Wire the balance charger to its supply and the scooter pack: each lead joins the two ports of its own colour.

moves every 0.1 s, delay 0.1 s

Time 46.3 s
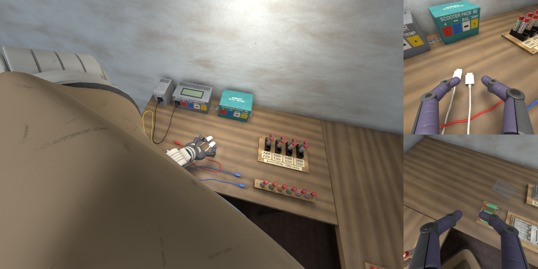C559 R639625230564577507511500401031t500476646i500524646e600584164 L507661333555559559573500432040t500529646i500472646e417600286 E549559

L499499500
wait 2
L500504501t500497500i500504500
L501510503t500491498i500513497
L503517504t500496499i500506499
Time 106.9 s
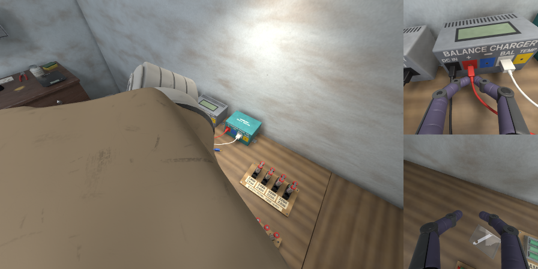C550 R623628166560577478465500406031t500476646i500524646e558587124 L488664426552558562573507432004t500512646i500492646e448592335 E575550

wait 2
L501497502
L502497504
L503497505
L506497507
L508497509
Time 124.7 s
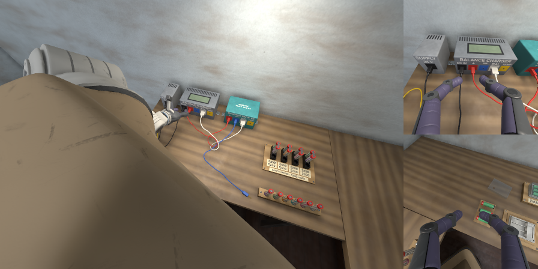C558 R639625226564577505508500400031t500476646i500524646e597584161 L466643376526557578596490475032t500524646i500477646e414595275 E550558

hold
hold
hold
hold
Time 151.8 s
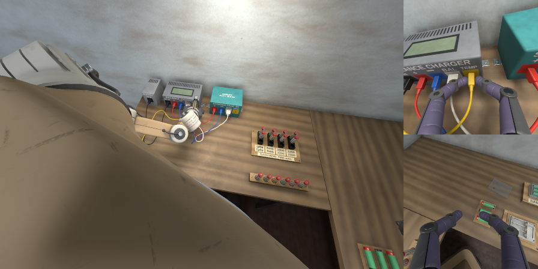C560 R639625238563577510517500401031t500476646i500524646e603584170 L488660384502560580598516486012t500516645i500488645e434598319 E545560

L489475485500508499500t500510500i500489501
L484479482500515499500t500507501
L478486482500523499500
L473495482499531499500e443442519
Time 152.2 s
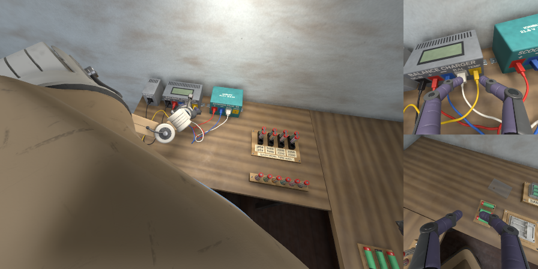C560 R639625238563577510517500401031t500476646i500524646e603584170 L485652378512560579596515474030t500524645i500478646e423592322 E545560

L471500481498536499500e453433523
L469502479497538499500
L470502479496538499500
L470502480496538500500
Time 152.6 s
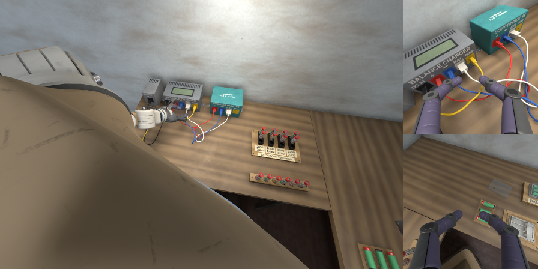C560 R639625238563577510517500401031t500476646i500524646e604584170 L474651369551561560568513428032t500524646i500476646e404568330 E545560

L469501481497538500500
L470500482497538500500
L470501481497539501500
L470501482497539501500
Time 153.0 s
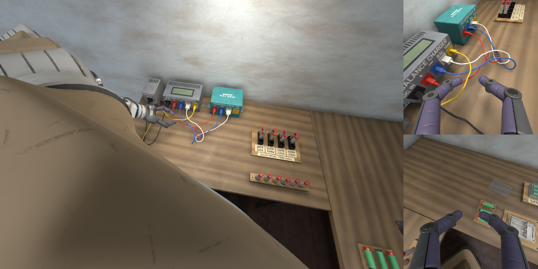C560 R639625238563577510517500401031t500476646i500524646e604584170 L462652361574563522521510403032t500524646i500476646e401554334 E545560

L470501482498539502500
L471500482498538502500
L474500482498536502500
L475500483498535502500
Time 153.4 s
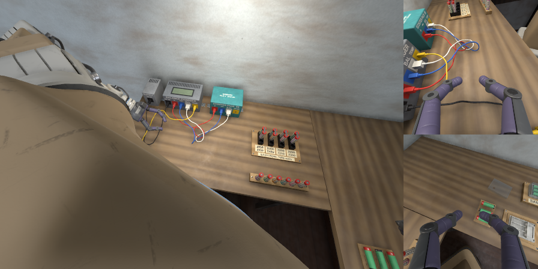C560 R639625238563577510517500401031t500476646i500524646e604584170 L450653352573565480467507406032t500524646i500476646e402553335 E545560

L477499483498534501500
L480498483498533501500
L481498483499534502500e546515524
L480498484500536503500e547511522
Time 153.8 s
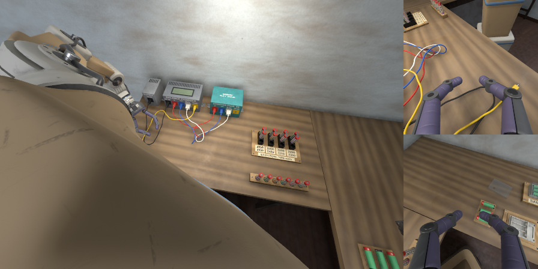C560 R639625238563577510517500401031t500476646i500524646e604584169 L440654344554565447428505431032t500524646i500476646e412558342 E545560

L478500483500539503500
L476504482501540503500
L476508482501538503500e533509508
L479513483501533502500e527514503
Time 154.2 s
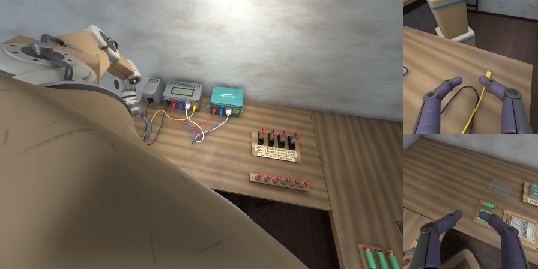C560 R639625238563577510517500401031t500476646i500524646e603584169 L429655337519567429403502477032t500524646i500476646e428561349 E545560

L484513485500527502500e521514500
L490507490500519502500e513506500
L494501494500511501500e507502501
Le503500500
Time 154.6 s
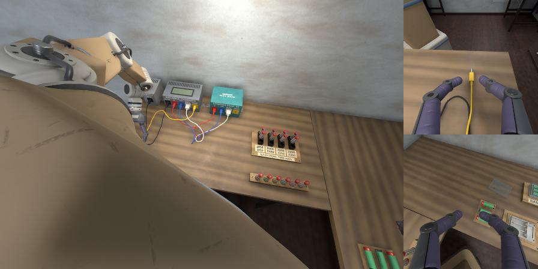C560 R639625238563577510517500401031t500476646i500524646e603584169 L422660332492568427401500510032t500524646i500476646e435565349 E545560

hold
hold
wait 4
L501499498
hold
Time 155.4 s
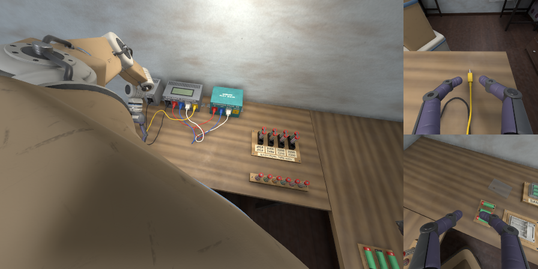C560 R639625238563577510517500401031t500476646i500524646e603584169 L422660332491568427401500512032t500524646i500476646e436565349 E545560

L500498498
hold
hold
L500504496
L499510494501500500500t500495499i500508498
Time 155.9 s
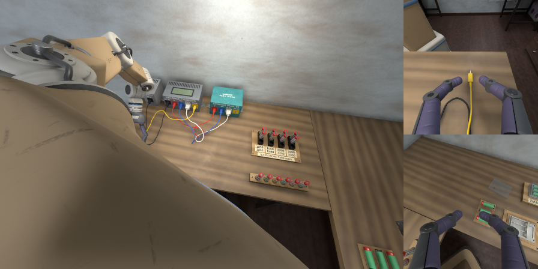C560 R639625238563577510517500401031t500476646i500524646e603584169 L422660331491568427401500512032t500524646i500476646e435565349 E545560

L499517492t500499500i500501500e505520491
L499522490501499500500t500492498i500512497e507525488
L499519491t500500501i500500501e507521490
L499513494t500489496i500516494
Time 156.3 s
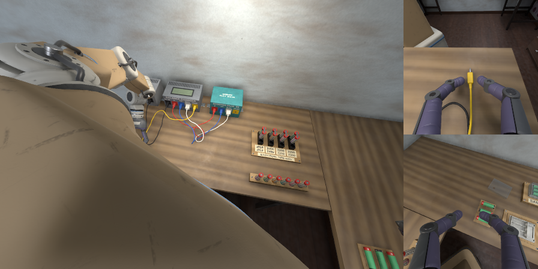C560 R639625238563577510517500401031t500476646i500524646e603584169 L421667329491568427401500512023t500520645i500481645e437572346 E545560

L499506496t500502501i500496502
hold
Lt500506502i500491503
Lt500497501i500503501
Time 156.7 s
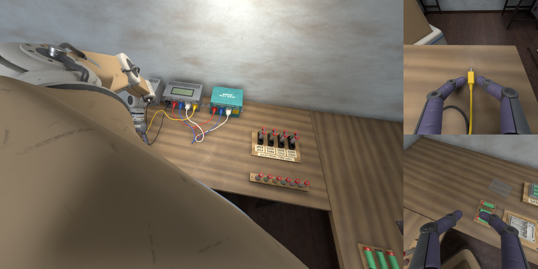C560 R639625238563577510517500401031t500476646i500524646e603584169 L421671327492568427401500512020t500519645i500483646e438576344 E545560

Li500504500
hold
Lt500495500i500505500
Lt500495500i500505500
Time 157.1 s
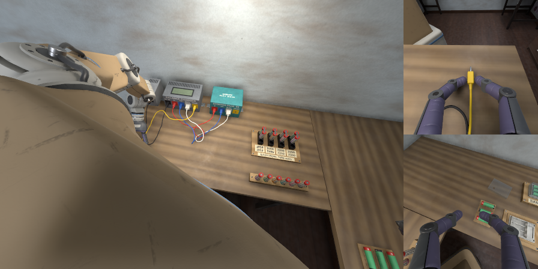C560 R639625238563577510517500401031t500476646i500524646e603584169 L421671327491568427401500512014t500516646i500485646e438575344 E545560

Lt500494500i500505500
Lt500492497i500511496
Lt500476487i500533480
Lt500464475i500548460
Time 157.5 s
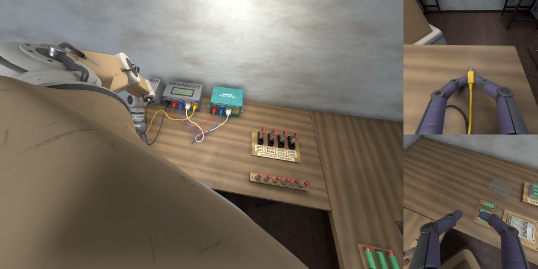C560 R639625238563577510517500401031t500476646i500524646e603584170 L421671327491568427401500512008t500513647i500488647e438575344 E545560

Lt500462471i500551453
Lt500467477i500547462
Lt500473483i500542470
Lt500478488i500536478
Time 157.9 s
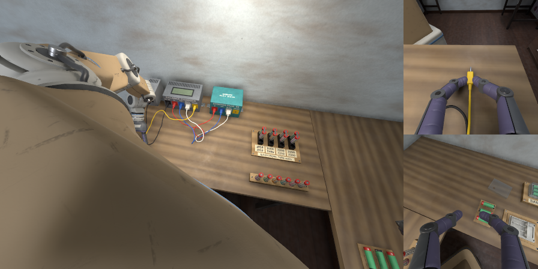C560 R639625238563577510517500401031t500476646i500524646e603584169 L421671327492568427401500512006t500510645i500488646e438576344 E545560

Lt500483492i500528484
hold
hold
L500492499
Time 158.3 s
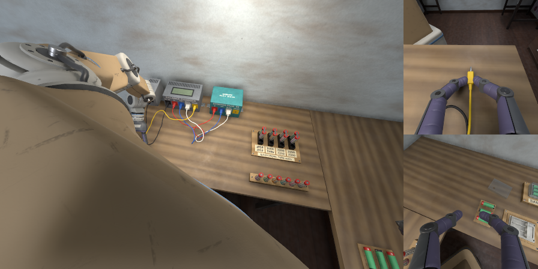C560 R639625238563577510517500401031t500476646i500524646e603584169 L421671327492568427401500512007t500512645i500488646e438575344 E545560

L500484499
L505470499500497500500
L512459501500493500500
L524458504499485499500t500480489i500531481
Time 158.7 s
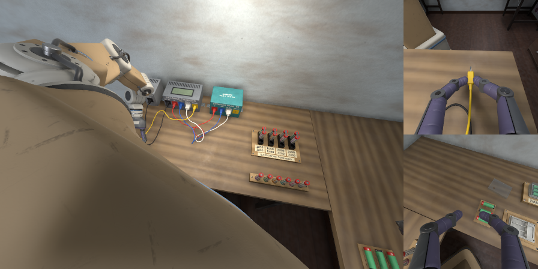C560 R639625238563577510517500401031t500476646i500524646e603584169 L423663328493569428400500509007t500512646i500489646e433568347 E545560

L537463506499478498500t500476486i500536476
L549475508499471498500t500472483i500540471
L556484509499467498500t500469480i500544466
L561488510500464497500t500466477i500548460
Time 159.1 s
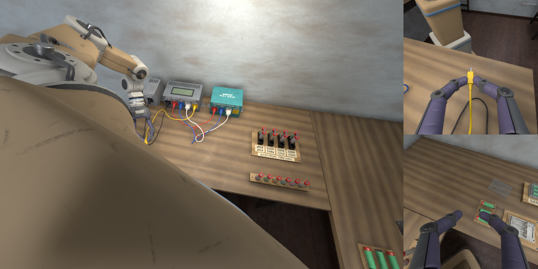C560 R639625238563577510517500401031t500476646i500524646e603584169 L440650331519569430403502475006t500511645i500489646e422556348 E545560

L561489511501463497500t500463473i500551454
L561489511501463497500
L561489511501463497500t500464474
L562491511502461497500
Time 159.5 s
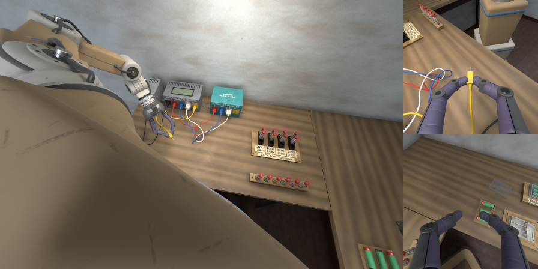C560 R639625238563577510517500401031t500476646i500524646e604584169 L466646337552568449427504432006t500510645i500489646e411551343 E545560

L560493511502459497500
L556496510502458497500
L550500509503458497500e505515500
L545503509503458498500
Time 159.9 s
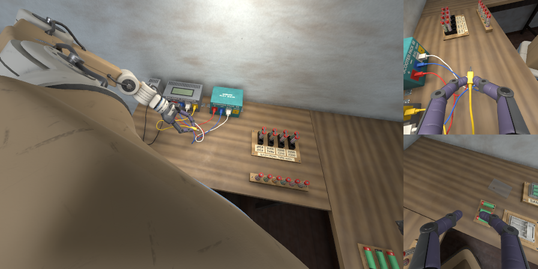C560 R639625238563577510517500401031t500476646i500524646e603584170 L491644343572568487475508404006t500511645i500489646e407550341 E545560

L542504509502460498500
L540506508502461499500
L541506509503460500500
L540505509503461500500e547562487
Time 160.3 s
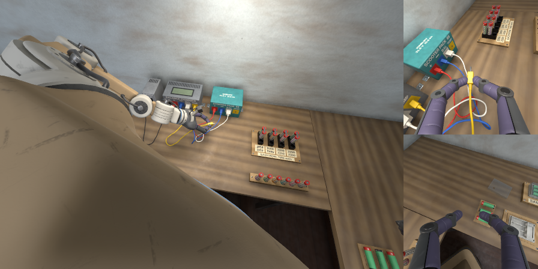C560 R639625238563577510517500401031t500476646i500524646e604584170 L507646348571566525524510404006t500511645i500489646e414564341 E545560

L540506508502461500500e561564480
L541507508502461501500e580561472
L542509508501460502500e598550467
L543511510501462502500e603532464
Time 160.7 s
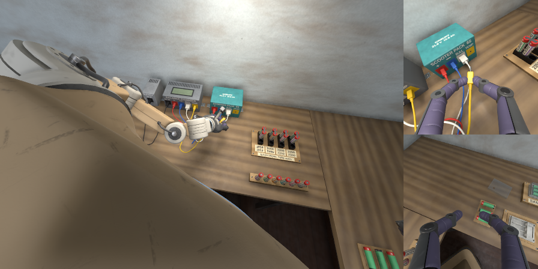C560 R639625238563577510517500401031t500476646i500524646e603584170 L525649355542565563576513436006t500511645i500489646e437588334 E545560

L542512514502465501500
L536515519502470501500
L526519520501477501500
L514518515500487501500
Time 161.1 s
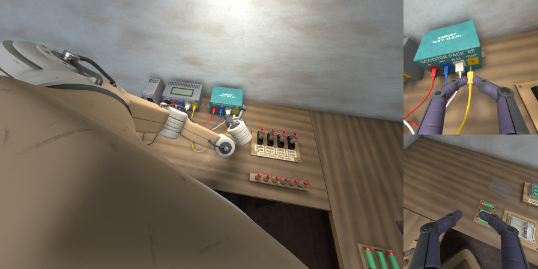C560 R638625238563577510517500401031t500476646i500524646e603583170 L539655363508565576596515477006t500511645i500489646e473597318 E545560

L506513508499494501500i500551453
L501506503
hold
L499500499t500469479i500547460
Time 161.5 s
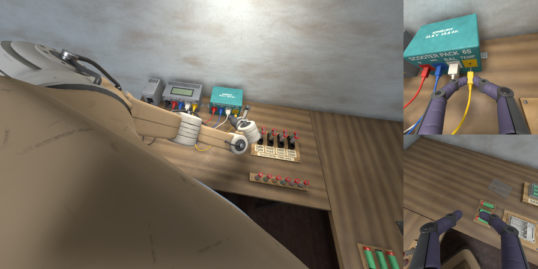C560 R638625238563577510517500401031t500476646i500524646e603583170 L542660367500565576598516486006t500511645i500489646e485596310 E545560

Lt500473484i500542469
Lt500479489i500536477
Lt500484492i500529483
hold
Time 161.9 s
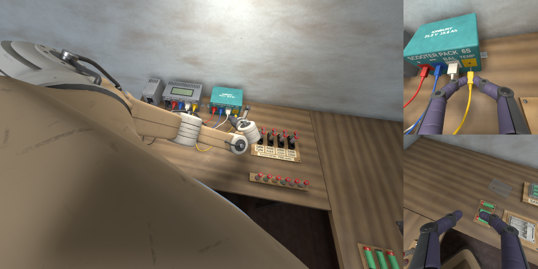C560 R638625238563577511517500401031t500476646i500524646e603583170 L542660367500565576598516486006t500511645i500489646e485596310 E545560

L497498500
hold
hold
hold
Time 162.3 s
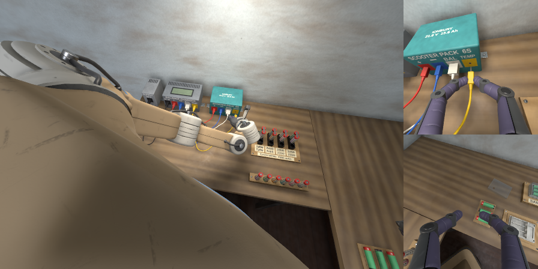C560 R638625238563577511517500401031t500476646i500524646e603583170 L542660367501565576598516486007t500512645i500489646e485596310 E545560

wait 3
L498499504
L497500507
L498499507
L498499505
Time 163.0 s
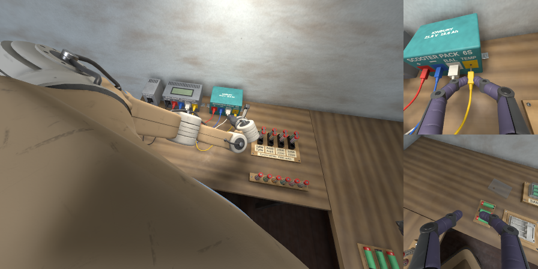C560 R638625238563577511517500401031t500476646i500524646e603583170 L542660369500565576598516486007t500512645i500489646e485596310 E545560

L499498504
L499498505
L500498507
L500499510
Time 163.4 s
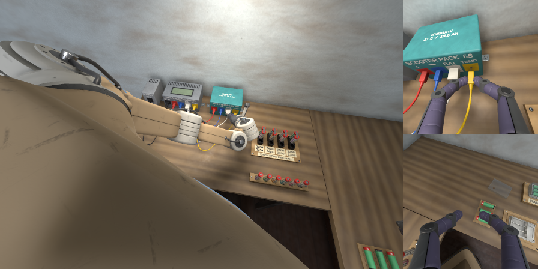C560 R638625238563577511517500401031t500476646i500524646e603583170 L542660370500565576598516486007t500512645i500489646e485595311 E545560

L500498512t500478489i500533479
L500498512t500474486i500538474
L500498514t500471483i500542469
L500499515t500467479i500545463
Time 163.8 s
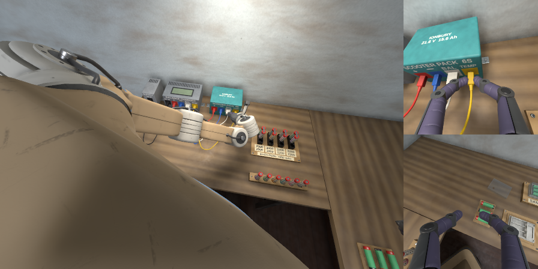C560 R639625239563577511517500401031t500476646i500524646e603584171 L543660374500565576598516486006t500512645i500489645e487594312 E545560

L500498513t500464474i500548459
L500498513t500463473i500550456
hold
L499498513t500464474
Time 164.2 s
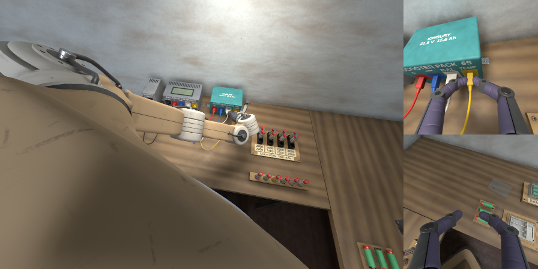C560 R639625239563577511517500401031t500476646i500524646e603584172 L543661376500566575598516485005t500510644i500488645e488593313 E545560

hold
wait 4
L498498507
L497498502t500472483i500542471
L497498501t500489495i500517493
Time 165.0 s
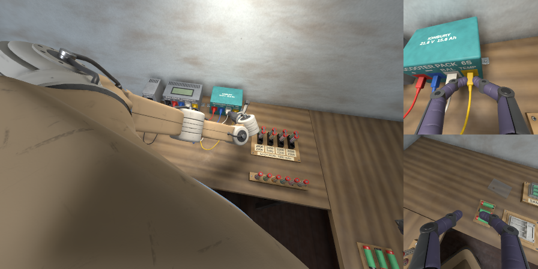C560 R639625239563577511517500401031t500476646i500524646e603584172 L543661375500566576598516486005t500510644i500488645e488593312 E545560

Lt500501500i500499500
Lt500502500i500498500
hold
hold
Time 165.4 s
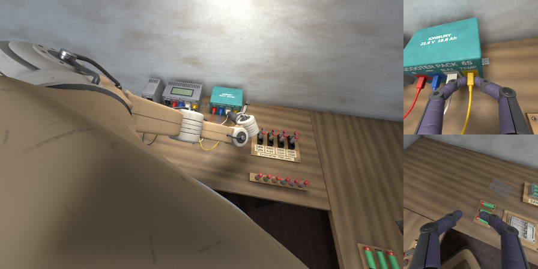C560 R639625238563577510517500401031t500476646i500524646e603584170 L543660374501565576598516486011t500513644i500486645e487594311 E545560

hold
Lt500499499
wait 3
L499487494i500499500
L501475486501500499500t500505500i500491501e492501508
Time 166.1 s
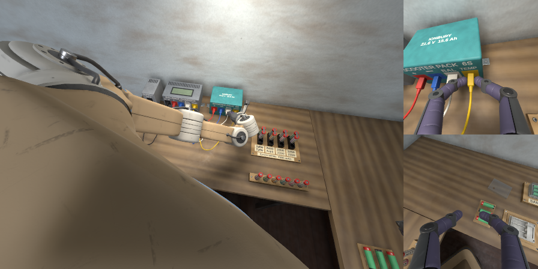C560 R638625238563577510517500401031t500476646i500524646e603583170 L543660374500565576598516486011t500514644i500486645e487594311 E545560

L510465473504501499500t500518501i500482501e503496505
L519461464507501499500t500517502e519489497
L523467467508501499500e526488490
L519479476506500499500t500504501
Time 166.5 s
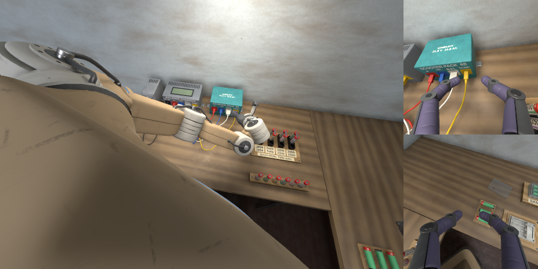C560 R639625238563577510517500401031t500476646i500524646e603583169 L547648364502561579598515485039t500528645i500472646e487593313 E545560

L510490488
L502495496502500500500
hold
L498498500500500500500
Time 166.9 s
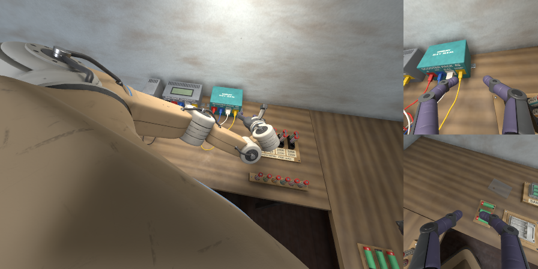C560 R638625238563577510517500401031t500476646i500524646e603583170 L552643358503556583598516486047t500532646i500468646e493590309 E545560

hold
hold
hold
hold
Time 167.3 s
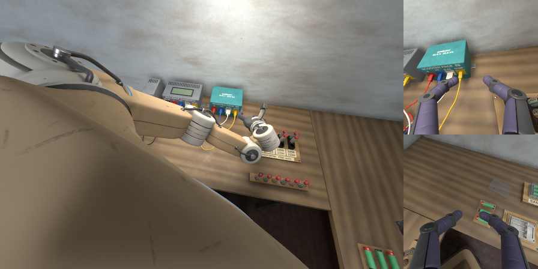C560 R638625238563577511517500401031t500476646i500524646e603583170 L552643358503557582598516486047t500532646i500468646e493590309 E545560

hold
hold
hold
hold
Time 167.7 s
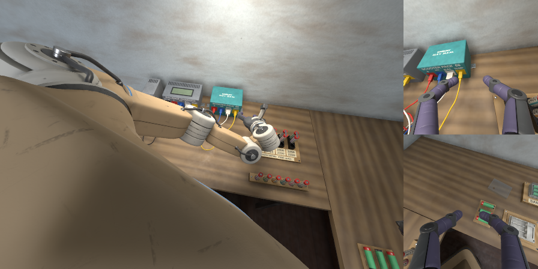C560 R638625238563577511517500401031t500476646i500524646e603583170 L552643358503557582598516486047t500532646i500468646e493590309 E545560

hold
hold
hold
hold
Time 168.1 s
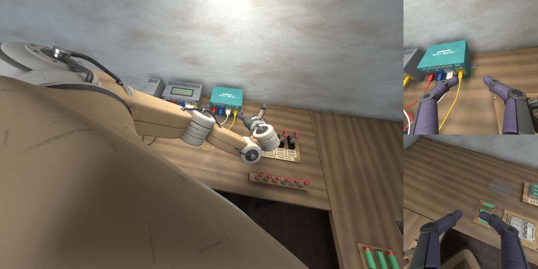C560 R638625238563577511517500401031t500476646i500524646e603583170 L552643358503557582598516486047t500532646i500468646e493590309 E545560

done
